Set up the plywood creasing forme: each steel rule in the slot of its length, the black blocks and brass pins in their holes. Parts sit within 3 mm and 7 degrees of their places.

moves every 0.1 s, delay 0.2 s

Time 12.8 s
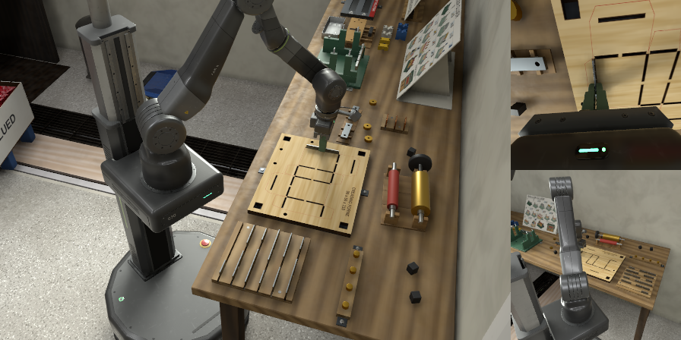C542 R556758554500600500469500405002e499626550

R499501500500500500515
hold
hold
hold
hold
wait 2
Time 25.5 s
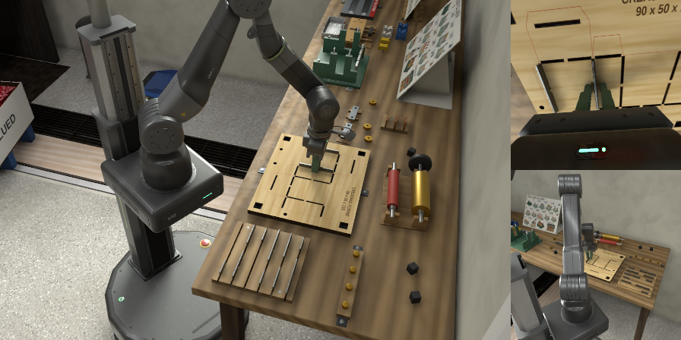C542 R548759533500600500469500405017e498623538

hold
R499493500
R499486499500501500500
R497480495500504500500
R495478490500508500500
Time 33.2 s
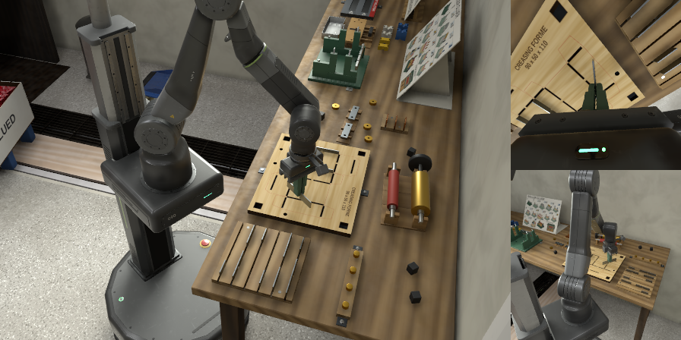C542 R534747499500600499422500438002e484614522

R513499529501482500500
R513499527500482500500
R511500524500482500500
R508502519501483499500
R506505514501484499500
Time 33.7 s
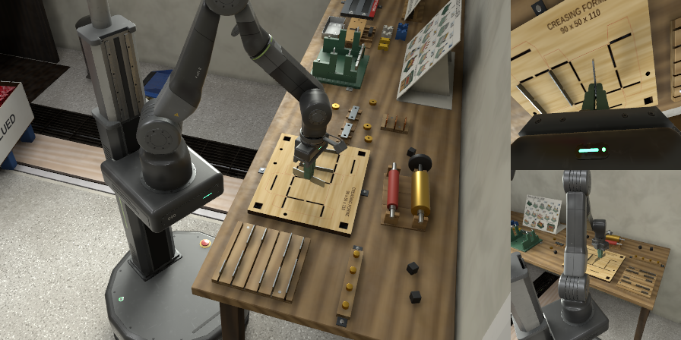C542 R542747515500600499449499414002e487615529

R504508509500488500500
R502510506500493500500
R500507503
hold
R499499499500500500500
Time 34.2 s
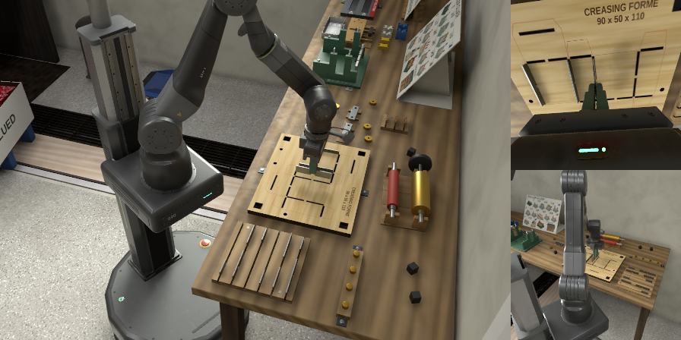C542 R545751521500600500469500405002e491618532

hold
R499500500
R499503499
R499507499
R499508499
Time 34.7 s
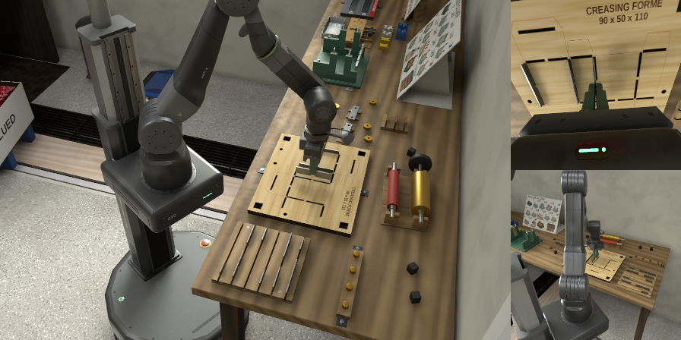C542 R545752521500600500469500405002e492618532

R499508500
R499507500
R499507500
R499507500
R499506500
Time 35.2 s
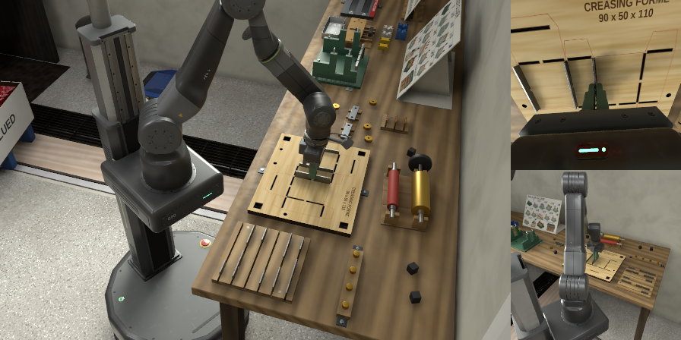C542 R545756521500600500469500405002e495620532

hold
hold
R499501500500500500515
hold
hold
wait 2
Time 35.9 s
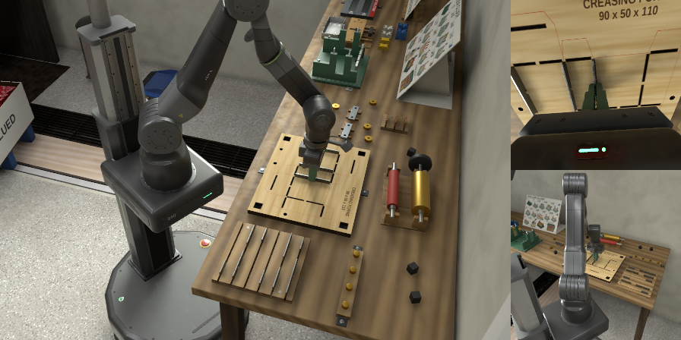C542 R545758521500600499469499405002e496621532

hold
hold
hold
hold
hold
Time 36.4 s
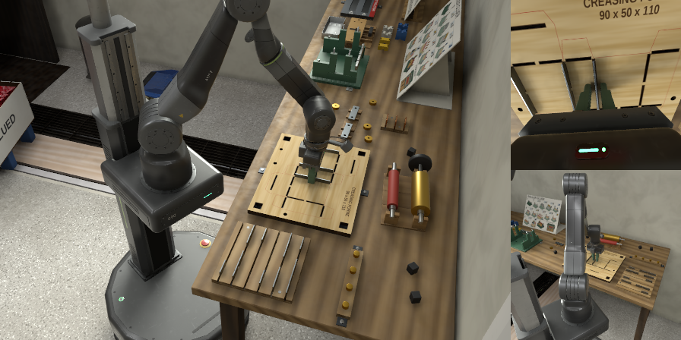C542 R545758521500600500469499405017e497621532

R499499499
hold
hold
R499500499
hold
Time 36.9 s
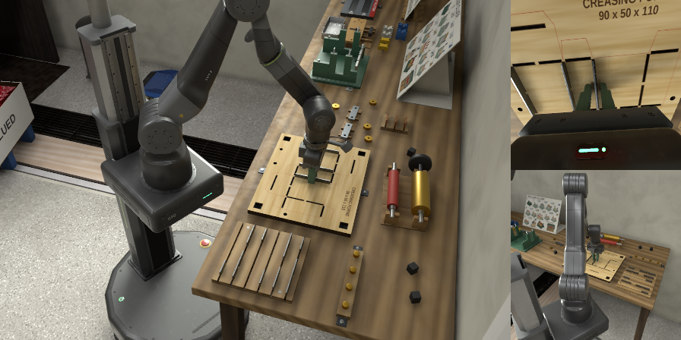C542 R545758521500600500469500405017e497621532

R499498500
R499493500
R499487498
R498480494500504500500
R496478489500509500500
R494485481500513500500
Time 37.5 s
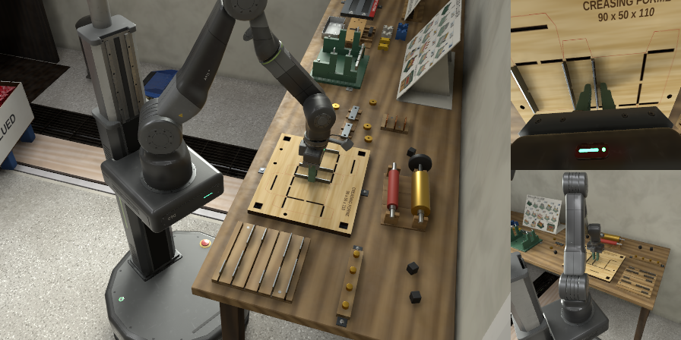C542 R545755520500600500468499405017e493619531

R493494474500516500500
R492498467500518500500
R490499462500519500500
R489499459500519500500
R490500459500519500500
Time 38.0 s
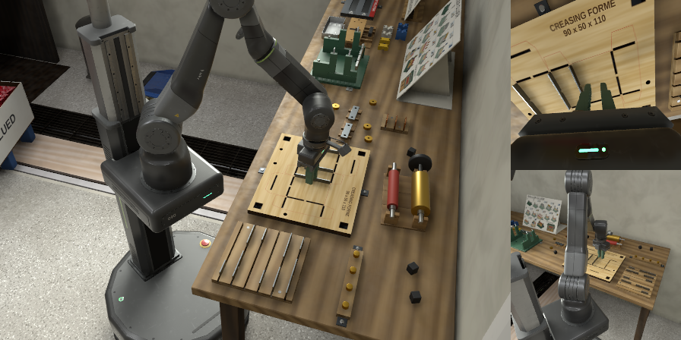C542 R541749507500600500443500418017e489616523

R490500460499519500500
R490499460499519500500
R490499460500519500500
R489500460500519500500
R489500460499519500500
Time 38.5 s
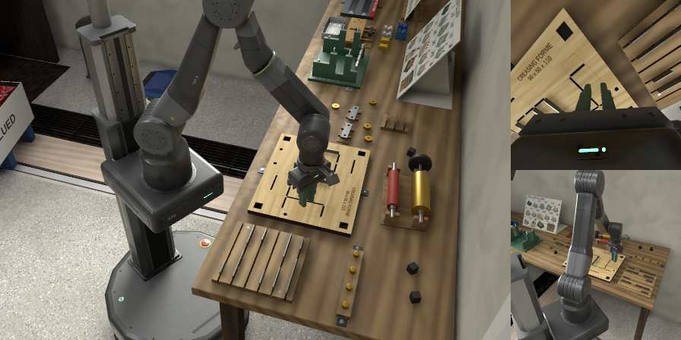C542 R536749484500600500417500444017e488617511

R490499460499519500500
R490499460499519500500
R490499460499519500500
R489500460500519500500
R490499460500518500500
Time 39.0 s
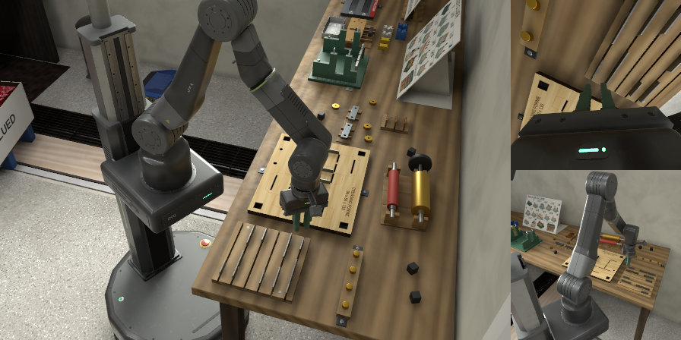C542 R531749462500600500402500478017e487619500

R490499461499518500500
R490499463499519500500
R492499469500518500500
R493500475500517500500
R495502484499513500500
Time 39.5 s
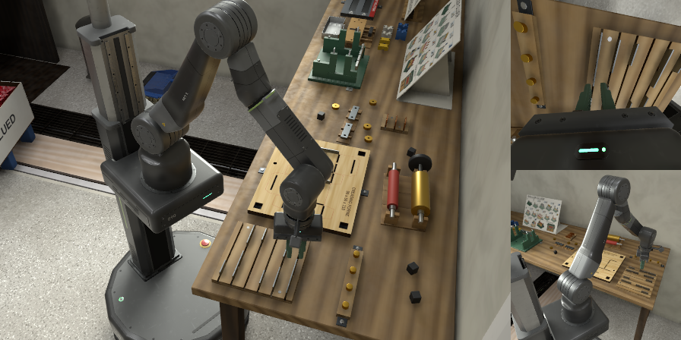C542 R526749440500600500401500514017e487623488

R497505491499507500500
R499504496500503500500
hold
hold
hold
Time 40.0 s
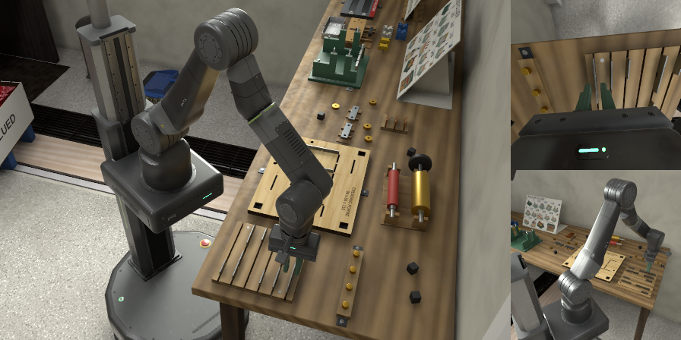C542 R524751433500600500405499531017e487625485

R499499501
hold
R499499502
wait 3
R499504500
R499509500
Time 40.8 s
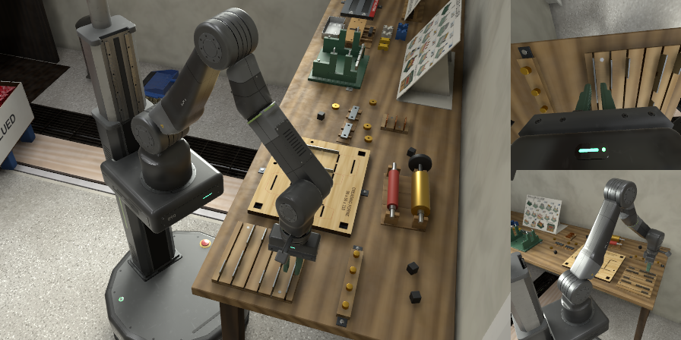C542 R524751434500600500405499530017e487624485

R500511500
R500511500
R499510501
R499507501
hold
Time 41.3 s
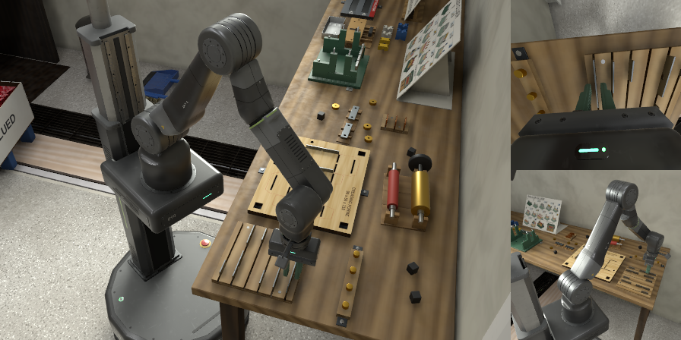C542 R524756433499600500405499530017e490627483

hold
R499499500499500500483
hold
hold
hold
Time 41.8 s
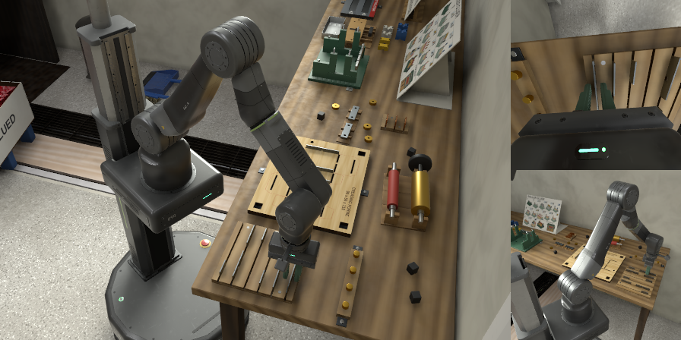C542 R524757433499600500405500531017e490627482

hold
hold
hold
hold
R499494501
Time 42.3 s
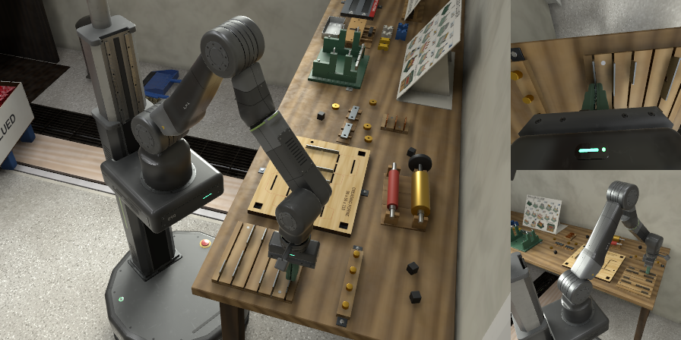C542 R524757433499600500405500530002e490627482

R499487501
R500479502500499500500
R500475503500497500500
R501481506500493500500
R501490510500489500500
R503496516500485500500
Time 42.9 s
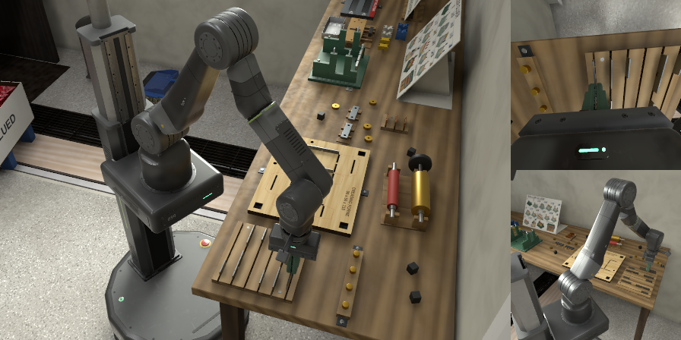C542 R524748434499600499404500527002e486623487

R504498521501482500500
R504500525501482500500
R505500528500482499500
R505499531500482499500
R506499532500482500500
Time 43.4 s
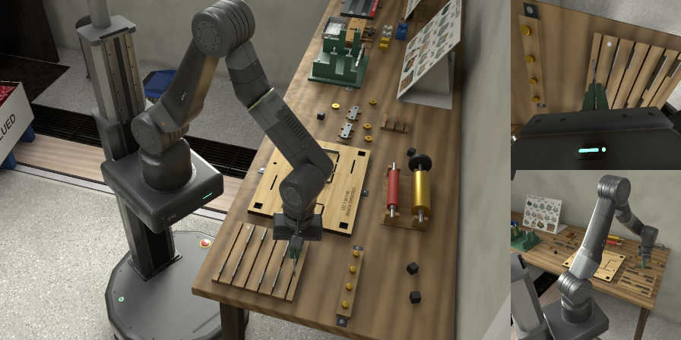C542 R527747445499600500400499497002e486620494

R506499532500482500500
R506499532500482500500
R505499532501481500500
R505500532501481500500
R505499532500482500500
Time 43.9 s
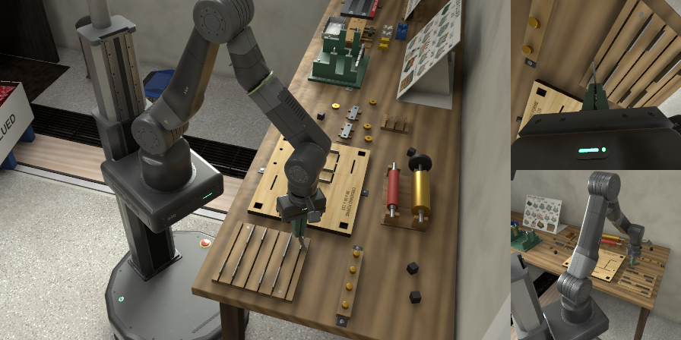C542 R530747463500600499408499462002e486617503

R506499532500482500500
R506499531500482500500
R506499531501482499500
R505499531501482499500
R505499531500482500500
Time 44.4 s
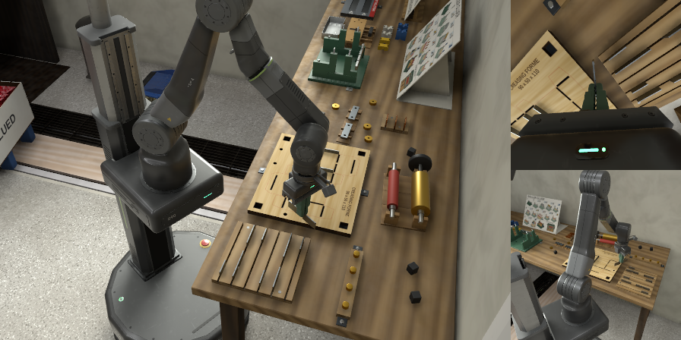C542 R534747480500600499427499432002e486615512

R505499528500482500500
R504500525500482500500
R503502520501483500500
R502504515501484500500
R501508510500488500500
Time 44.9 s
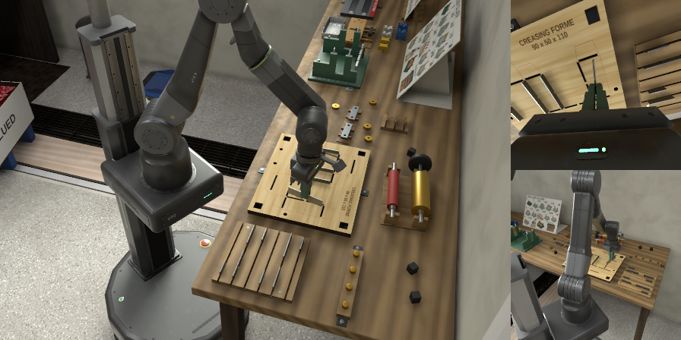C542 R537747496500600499454499411002e486615519

R500510506500493500500
R500506503500497500500
hold
hold
hold
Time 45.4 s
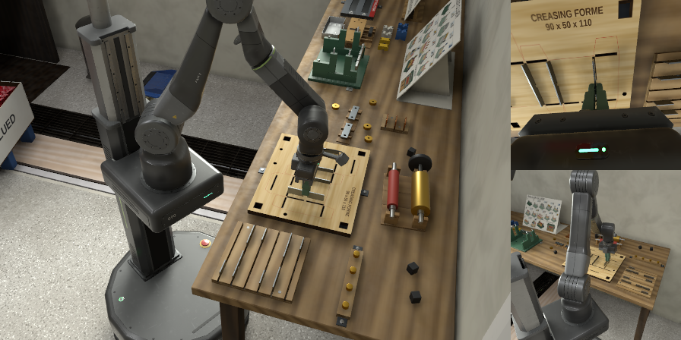C542 R538751500500600500469500405002e489616521

hold
hold
R499500498
hold
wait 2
R499503501
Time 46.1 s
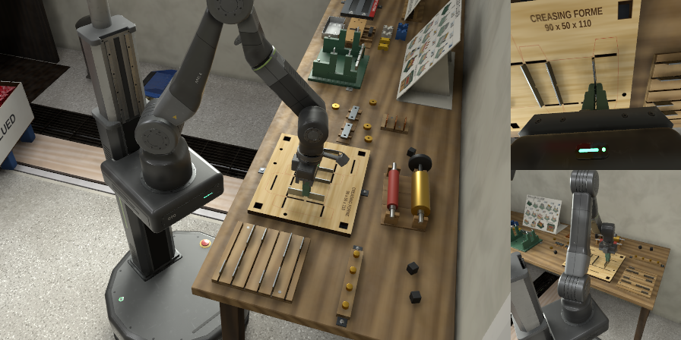C542 R538751499500600500469500405002e489617520

R498507501
R498509500
R499508500
R499507500
R499507500
R499506500
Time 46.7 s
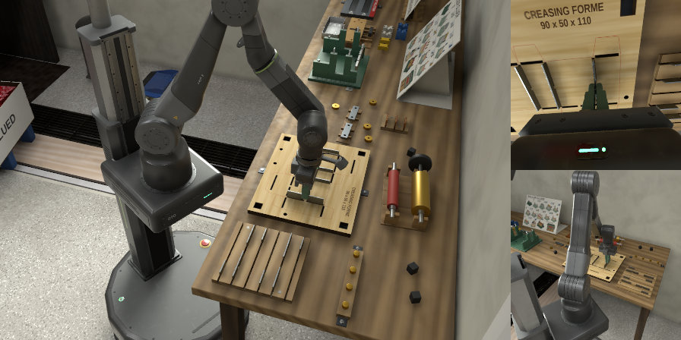C542 R538755499500600500469500405002e493619520

R499505500
R499503500
hold
hold
R499501499500499500515
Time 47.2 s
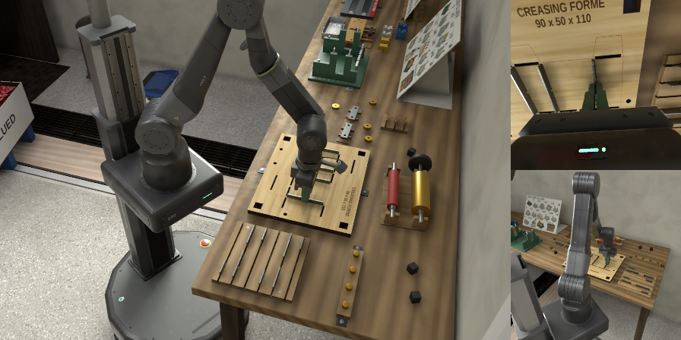C542 R538758500500600500469500405002e495620520

hold
hold
hold
hold
R499500500
hold
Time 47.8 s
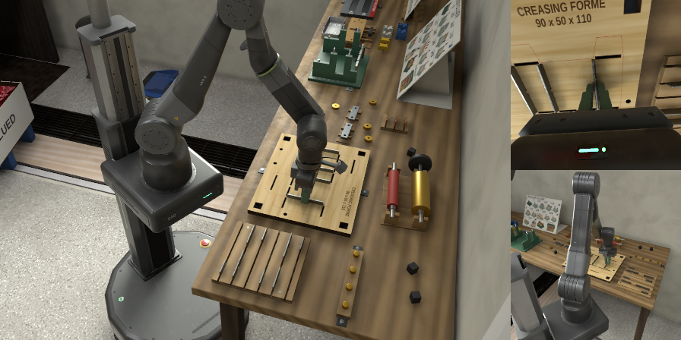C542 R538758499500600500470500405017e495620520

hold
R499493500
R498486499
R496480497500496499500
R494478493500491499500
R490485489500487500500
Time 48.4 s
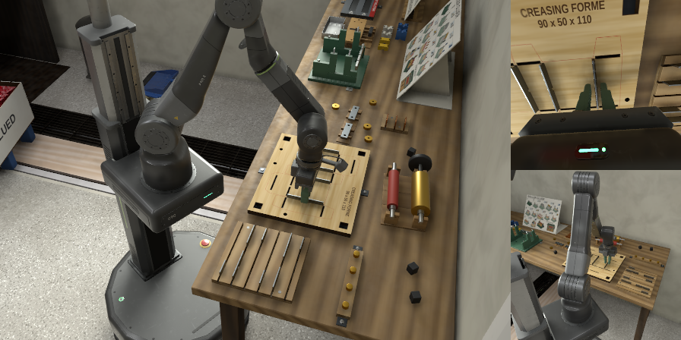C542 R538754499500600500471500404017e490617520

R487494485500484501500
R483498480500482500500
R479499476500481500500
R477500474500481500500
R477500473500481500500
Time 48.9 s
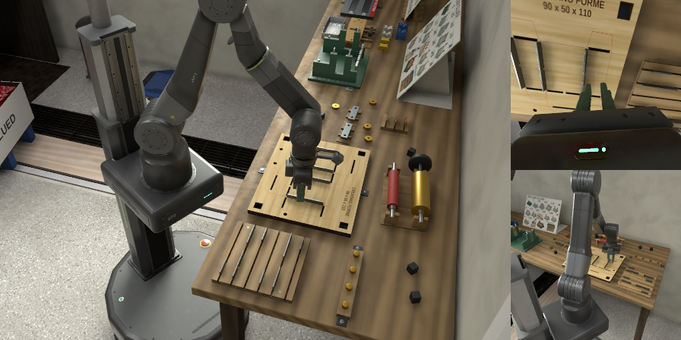C542 R531749491500600500499500400017e484614516

R477499473500481500500
R477499473500481500500
R477500473499481500500
R477500472499481500500
R477500473500481500500
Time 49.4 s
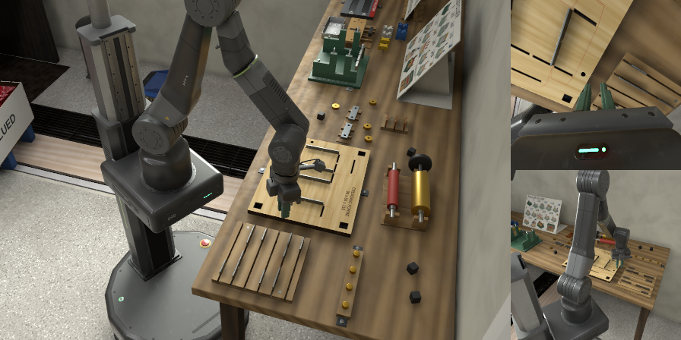C542 R519749476500600501535500406017e479613508

R477499473500481500500
R477499473499481500500
R477499473499481500500
R477500473499481500500
R478500473499481500500
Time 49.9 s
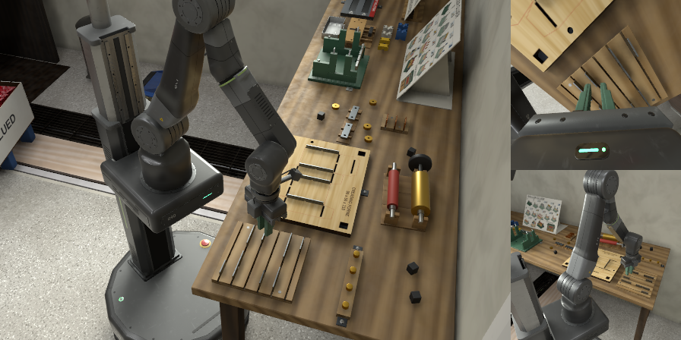C542 R506749461501600500566500425017e474613500

R479500475500481501500
R480500478500481501500
R484500482499481500500
R487499486499483500500
R491502490500488500500
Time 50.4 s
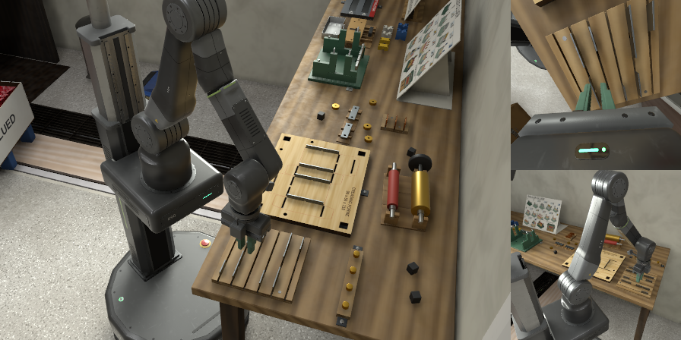C542 R495749447500600501589500454017e471614492

R495505494500492500500
hold
hold
R499500501
hold
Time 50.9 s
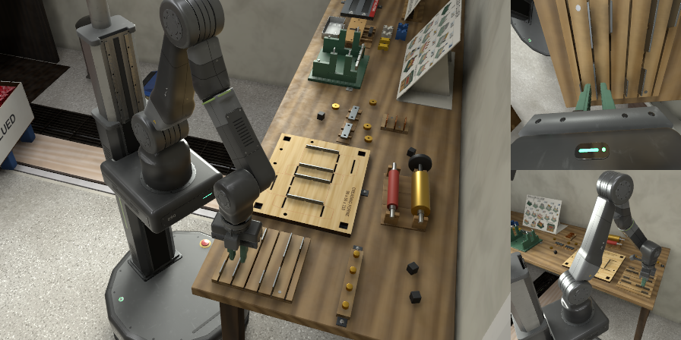C542 R492751443500600500595500469017e470615490

hold
hold
R500499501
R500499502
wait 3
R499504500
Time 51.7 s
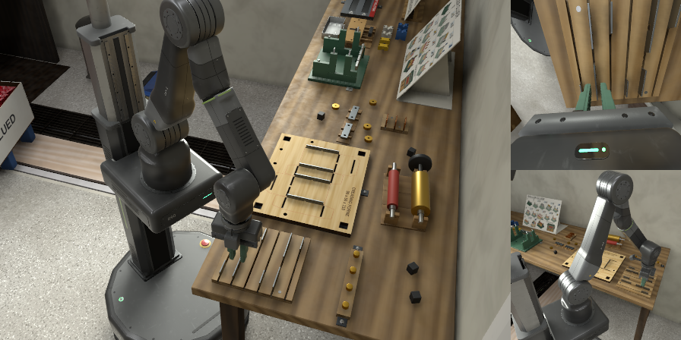C542 R492751443500600500595500469017e470615490

R499509500
R499512500
R499512500
R500510500
R500506501
R500503501
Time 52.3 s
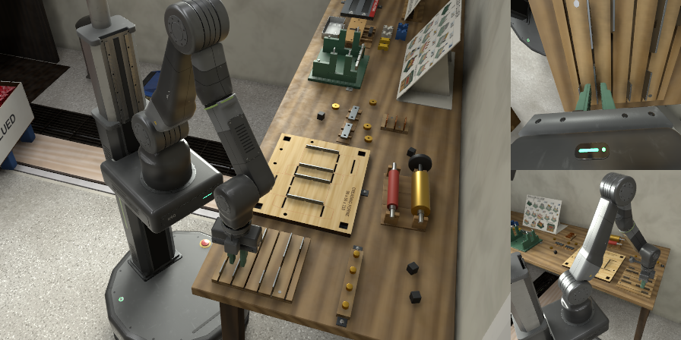C542 R491756443500600500595500469017e474618486

hold
hold
R499499500500500500483
hold
hold
hold
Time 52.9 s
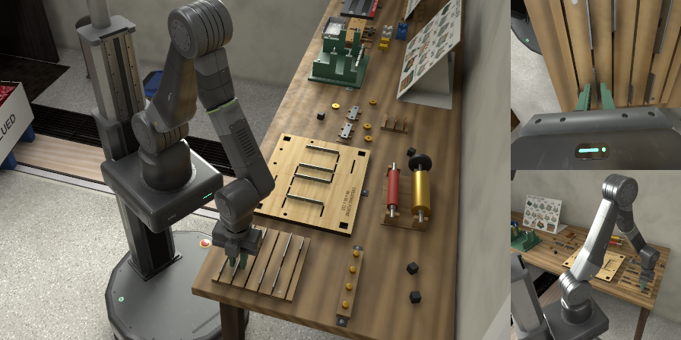C542 R492757443500600500595500469017e475618485

hold
hold
R500493501
R500486501
R500479503
R502476507
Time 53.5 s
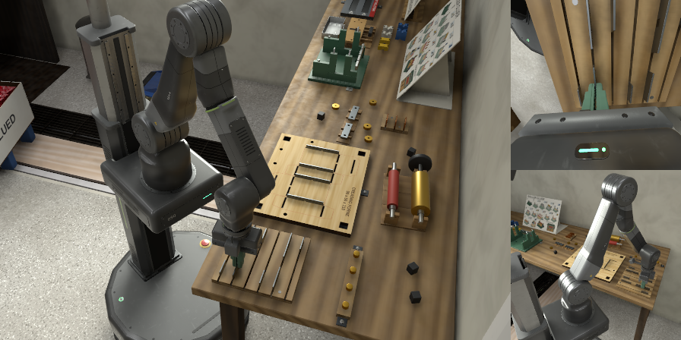C542 R492755443500600500595500469002e473617487

R508482517
R513491527
R518496537
R522498544
R524500548
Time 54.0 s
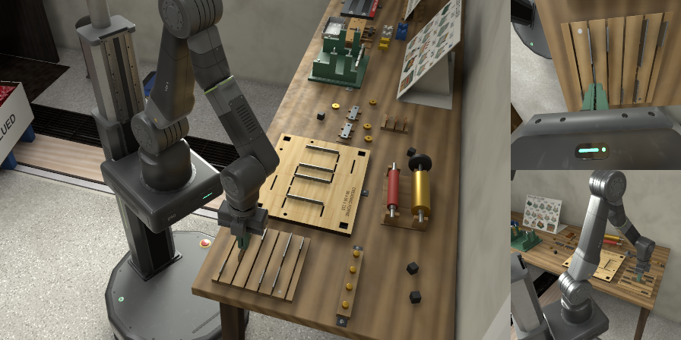C542 R497747454500600500595500469002e470612498

R524500548
R524500548
R524500548
R524500549
R524499549
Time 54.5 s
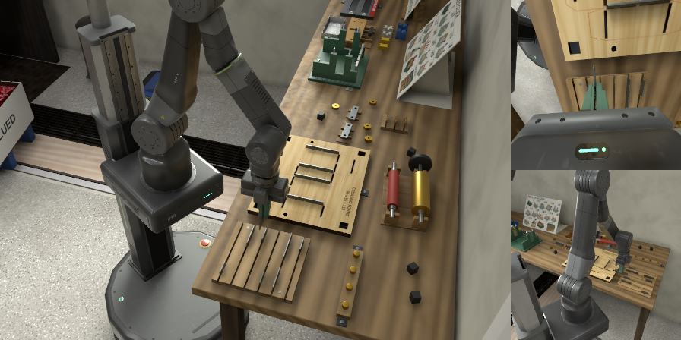C542 R511747480500600500595500469002e473610512

R524499548
R524500547
R523502543
R519505537
R513508527
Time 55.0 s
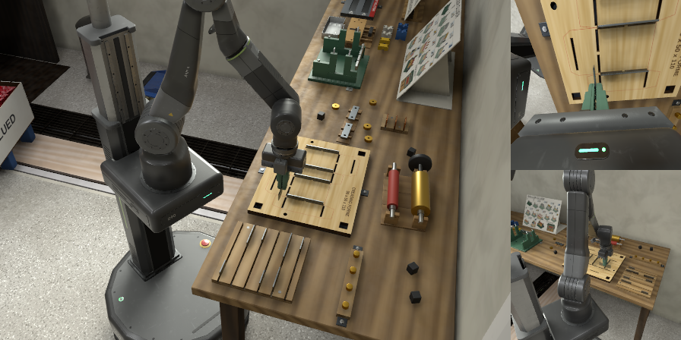C542 R524747506500600500595500469002e477611524

R508510516
R504507507
hold
hold
hold
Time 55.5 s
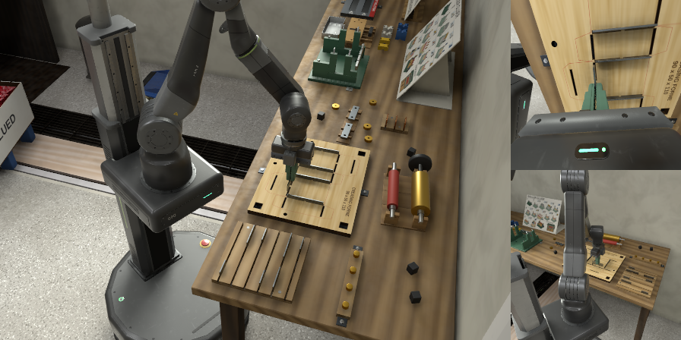C542 R528751515500600500595500469002e482613528

hold
R499500499
hold
hold
R499499499
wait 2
R499504499
R499508499
R499509500
R499508500
